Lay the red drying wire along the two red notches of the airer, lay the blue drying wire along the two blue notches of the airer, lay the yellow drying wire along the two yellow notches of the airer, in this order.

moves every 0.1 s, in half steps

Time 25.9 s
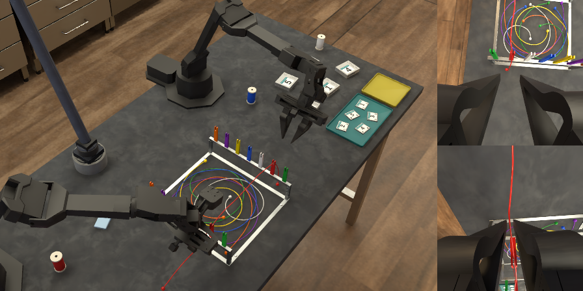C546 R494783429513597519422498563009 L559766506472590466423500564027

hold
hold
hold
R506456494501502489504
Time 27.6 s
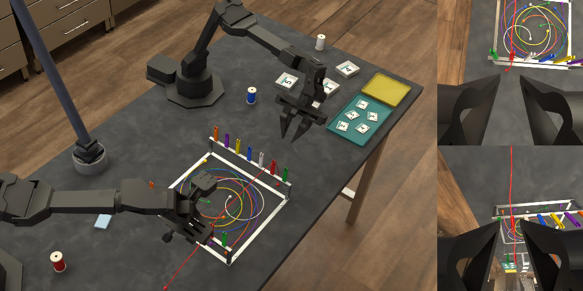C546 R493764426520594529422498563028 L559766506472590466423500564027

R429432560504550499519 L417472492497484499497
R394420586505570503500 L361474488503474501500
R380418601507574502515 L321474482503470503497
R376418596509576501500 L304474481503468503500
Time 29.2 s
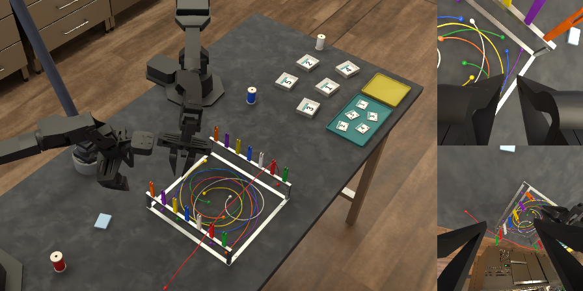C546 R455746453529595512506486599066 L481788491481592465402485514018

L481566462
L487536473
L492512477
hold
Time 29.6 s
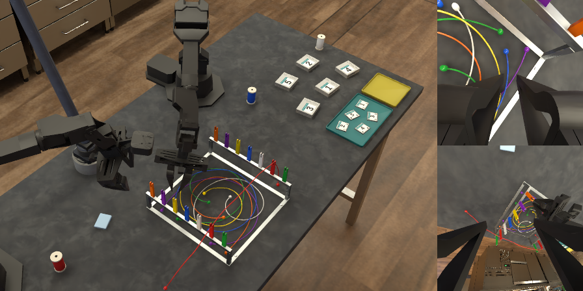C546 R455746453529595512506486599066 L479801487481592466402485513018

hold
hold
hold
L503488478493494504496
L508496472494490506500
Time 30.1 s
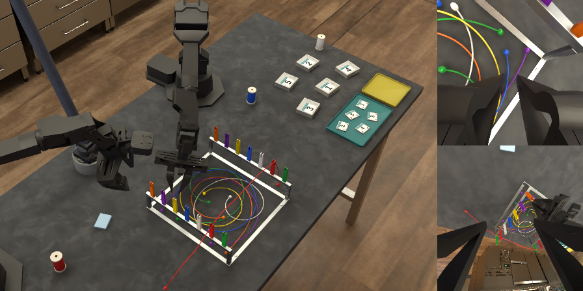C546 R455746453529595512506486599066 L479801487481592466402485512014

L504506469494488508500
L500510468
L494514470
L490514472494498502500
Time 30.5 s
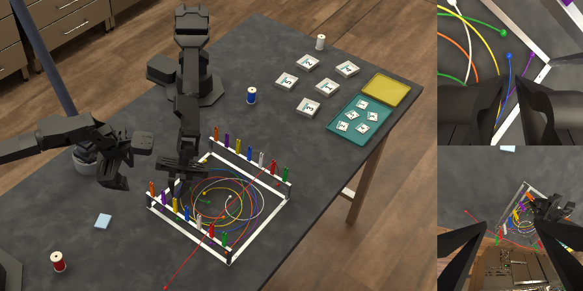C546 R455746453529595512506486599066 L479805484480591465402482508014

L490508476
L489498480494502500500
hold
hold
L491490486494502500486
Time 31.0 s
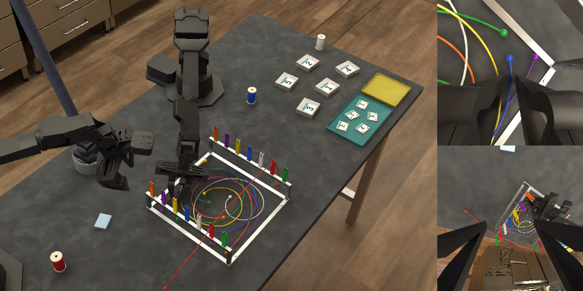C546 R455746453529595512506486599066 L479808483480591465402481508014

hold
L491490486
hold
hold
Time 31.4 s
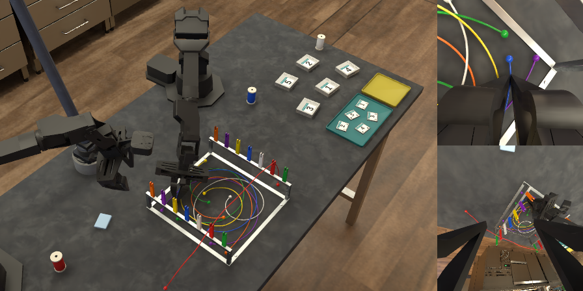C546 R455746453529595512506486599066 L479808483480591464402482508001

hold
hold
hold
L493446485492502501500
L497404484489502499500
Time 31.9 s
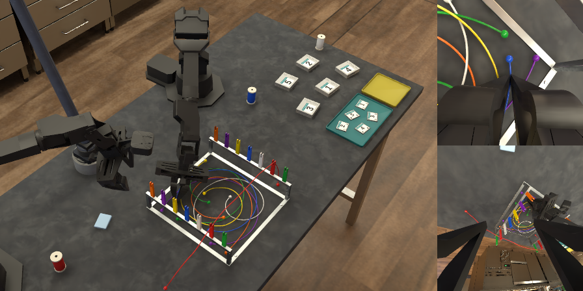C546 R455746453529595512506486599066 L479808483480591464402482508001

L497358492487506498500
L503318501483514493500
L517302520481528487500
L537298534477540480500
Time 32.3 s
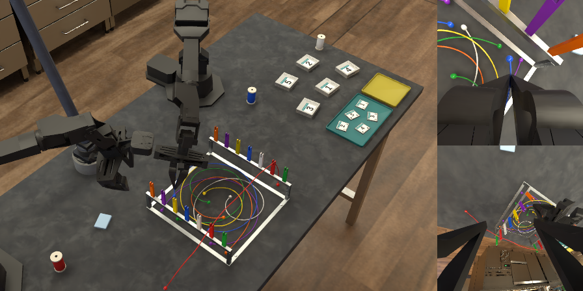C546 R455746453529595512506486599066 L479793484480591464402483512001

L565304537473546475500
L592316530468546475500
L615340504468542473500
L631358475466538475500
